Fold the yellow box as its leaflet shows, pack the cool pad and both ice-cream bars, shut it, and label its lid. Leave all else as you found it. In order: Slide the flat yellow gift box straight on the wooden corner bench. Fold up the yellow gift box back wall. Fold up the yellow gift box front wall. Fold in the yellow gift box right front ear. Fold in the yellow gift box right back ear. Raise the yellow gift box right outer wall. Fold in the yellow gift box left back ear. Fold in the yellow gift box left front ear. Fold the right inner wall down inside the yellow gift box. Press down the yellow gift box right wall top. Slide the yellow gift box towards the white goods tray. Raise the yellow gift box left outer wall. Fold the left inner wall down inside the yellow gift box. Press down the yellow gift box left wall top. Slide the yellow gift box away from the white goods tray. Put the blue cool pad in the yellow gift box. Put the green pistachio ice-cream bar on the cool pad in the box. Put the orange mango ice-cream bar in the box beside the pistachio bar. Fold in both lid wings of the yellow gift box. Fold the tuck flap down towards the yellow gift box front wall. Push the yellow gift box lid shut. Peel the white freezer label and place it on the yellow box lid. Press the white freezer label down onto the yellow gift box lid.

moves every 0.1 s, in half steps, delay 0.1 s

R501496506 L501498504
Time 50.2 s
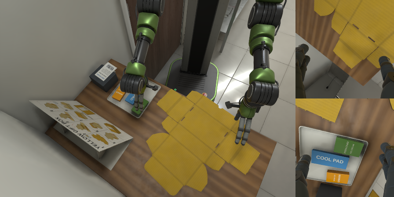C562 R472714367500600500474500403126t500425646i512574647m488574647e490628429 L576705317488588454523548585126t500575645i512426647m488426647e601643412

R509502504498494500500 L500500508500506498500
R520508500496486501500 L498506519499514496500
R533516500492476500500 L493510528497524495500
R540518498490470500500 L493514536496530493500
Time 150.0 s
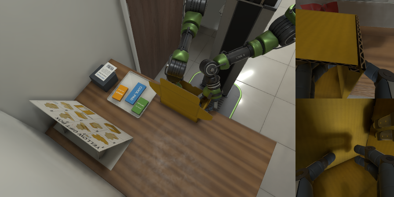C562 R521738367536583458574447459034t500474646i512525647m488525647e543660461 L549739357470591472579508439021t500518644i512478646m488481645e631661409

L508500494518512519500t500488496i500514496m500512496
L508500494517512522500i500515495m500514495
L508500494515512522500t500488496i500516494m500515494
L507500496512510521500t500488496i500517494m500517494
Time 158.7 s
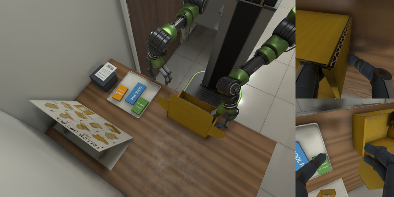C562 R490707385517594470578468446069t500457645i512543647m488543647e542661464 L560739335462590477577517439008t500513644i512488646m488488646e634661407

R363514508538500525500t500499500i500499500m500499500 L501486504496496493500t500511500i500489500m500489500
R366510509538500525500i500503500m500503500 L503468505497498492500t500513501i500491500
R379506510536500521500 L506432508502498492500t500507501i500494500m500493500
R399504508531500517500 L510400510507500493500m500498500
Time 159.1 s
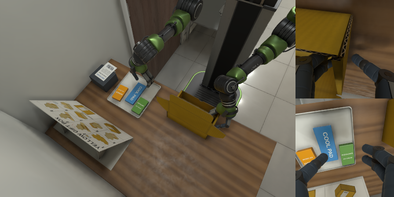C562 R467710387505599491580491441067t500457645i512542647m488542647e531657451 L560734335467591475579512440029t500524645i512479646m488478647e634661407

R434500506 L514388507512504497500
L524396500519510499500
L537422490524520503500
R501498502501500502500 L549446479527528508500
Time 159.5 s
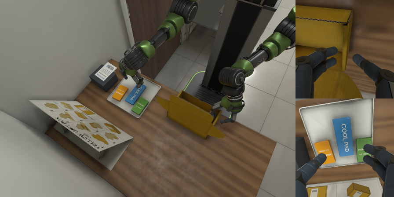C562 R458710388501600499581499441069t500456645i512543647m488542646e526654446 L563717336467593485576517438029t500524645i512478646m488478647e636661408

L556464472525534512500
L559470470523536516500t500501500i500498500m500499500
L559472470517538518500
L555472470512538521500t500503500i500497500m500497500
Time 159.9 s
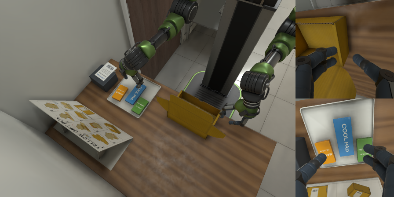C562 R458710388500600500581500441069t500456645i512543647m488542646e526654445 L572712331459591506561532428030t500524645i512477646m488477647e638661409

L546466469507538522500
L538460467503538522500t500501500i500499500m500499500
L530454465496538522500
L524452464493536522500t500501500i500499500m500499500
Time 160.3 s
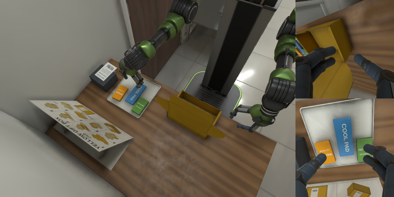C562 R459710388500600500581500441069t500456645i512543647m488542646e526654446 L578706326450585518539541418034t500526645i512475646m488475647e638661407

L521450464486534522500
L521448464483534521500t500499500i500500501m500501500
L521448467479532522500t500499500i500501500m500501500
L521448467476532521500t500500501i500501500m500499500
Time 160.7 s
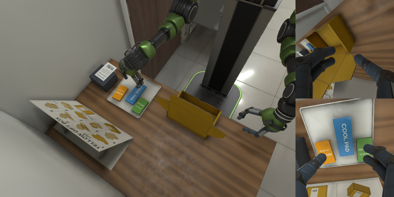C562 R458710388500600500581500441069t500456645i512543647m488542646e526654446 L581697320444580522517537409034t500526645i512475647m488475647e637661405

L519448468470530520500t500501500i500500499m500499500
L519448468467528520500i500499500
L519448468464524518500i500499500
L520450469462520516500
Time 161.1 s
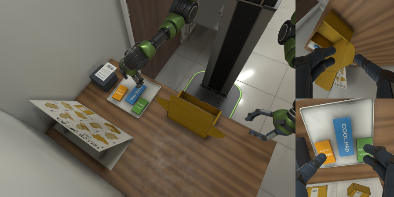C562 R459710388500600500581500441069t500456645i512543647m488542646e526654446 L584689314439577518498521402035t500527645i512475646m488474647e638661404

L518454473463516513500
L514460478466514511500
L510474486477508506500
hold
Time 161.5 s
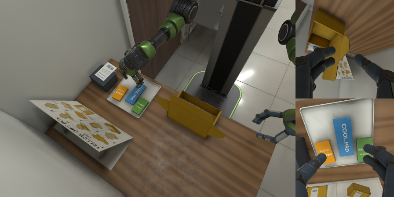C562 R459710388500600500581500441069t500456645i512543647m488543646e526654446 L587682310435576509489502401035t500527645i512475646m488474647e639661405

hold
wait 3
L501498504
L502498506
hold
